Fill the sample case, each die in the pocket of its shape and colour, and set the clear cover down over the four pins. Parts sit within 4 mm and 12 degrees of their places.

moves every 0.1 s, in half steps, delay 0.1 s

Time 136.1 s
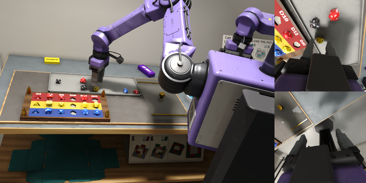C530 R611606491500600500599500485094e692550469 L482656517500600500534500594040e542547491

L500534500
L500530500
L500522500
L500512500
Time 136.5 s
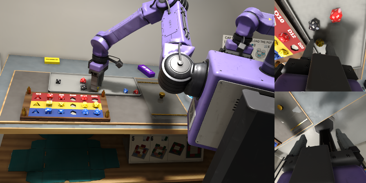C530 R611606491500600500599500486094e692550469 L482661517500600500534500594040e540550492

hold
hold
L500500500500500500483
hold
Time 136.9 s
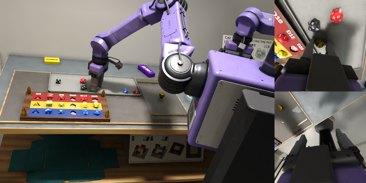C530 R611606491500600500599500485094e692550469 L482662517500600500534500594040e539551493

hold
hold
hold
L502500499500500500495
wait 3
L500488500
L499474498
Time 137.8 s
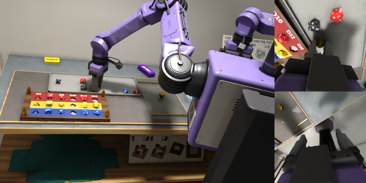C530 R611606491500600500599500486094e692550469 L482662517500600500534500594026e539551492

L498450496500506500500
L496434491500518500500
L492432479500542500500e512458474
L485444465500566500500
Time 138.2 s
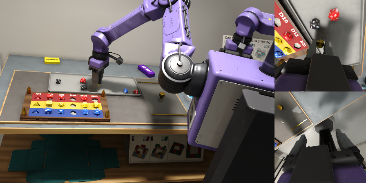C530 R611606491500600500599500486094e692550469 L482655516500600500539500592026e541547490

L478464451500584500500
L472482438498594501500
L469494433498596501500
L469500428498598501500e457470468
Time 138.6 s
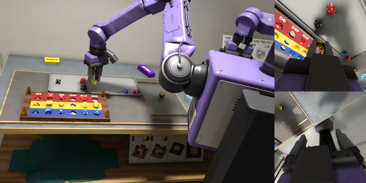C530 R611606491500600500599500486094e692550469 L478649508500600500575500567026e539540486

L469500428500598500500e455472467
L469500428500600500500
L469500428500600500500
L469502428498600501500
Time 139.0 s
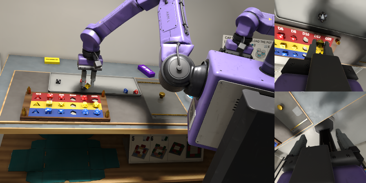C530 R611606491500600500599500486094e692550469 L473649497500600501598500519026e531535480

L469500428498600501500
L470500430498600501500
L471500432501600502500e449480442
L473504435500598500500
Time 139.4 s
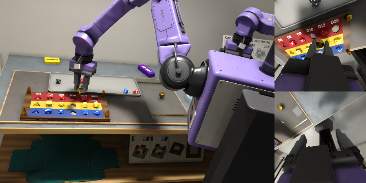C530 R611606491500600500599500486094e692550469 L468649486500600500594500465026e522531472

L478516446500588500500
L482528460500574500500
L488536477500550500500
L494536487
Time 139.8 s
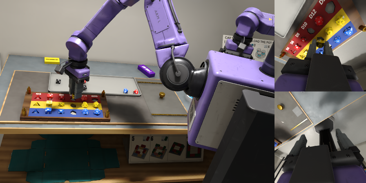C530 R611606491500600500599500486094e692550469 L465652478500600500568500427026e514529464

L498526496
hold
hold
hold
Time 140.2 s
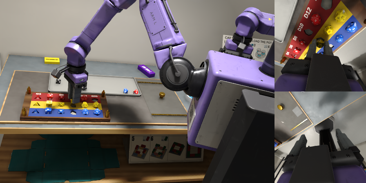C530 R611606491500600500599500485094e692550469 L464656477500600500562500422026e510531463

hold
L500510500500502500500
L500518500
L500522500
L500520500
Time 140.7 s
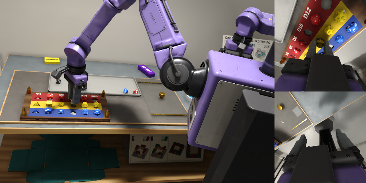C530 R611606491500600500599500486094e692550469 L464657477500600500562500421026e509532463

L500518500
L500516500
L500512500
L500510500
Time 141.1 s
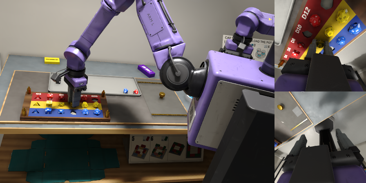C530 R611606491500600500599500486094e692550469 L464660477500600500561500421026e507534463

hold
hold
hold
L502500499501500502510
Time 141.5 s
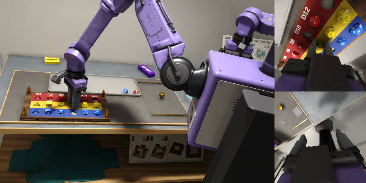C530 R611606491500600500599500486094e692550469 L464661477500600500561500421026e506535464

L502500499500500500507
hold
hold
L500498500
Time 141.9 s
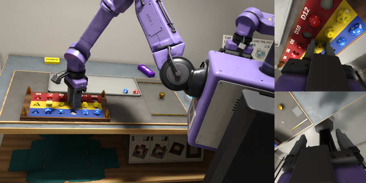C530 R611606491500600500599500485094e692550469 L464661477500600500561500421033e506535464

L500488500
L500474500500498500500
L506456504500490500500
L515444513500476500500
L536450531500448500500e572476529
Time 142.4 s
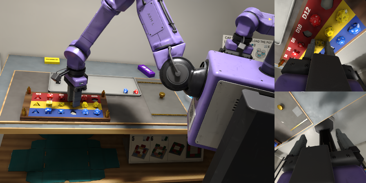C530 R611606491500600500599500486094e692550469 L464658477500600500562500422033e508533463

L557466552500422500506
L580484572500404500500
L594494587500394500500
L603498592500392500500
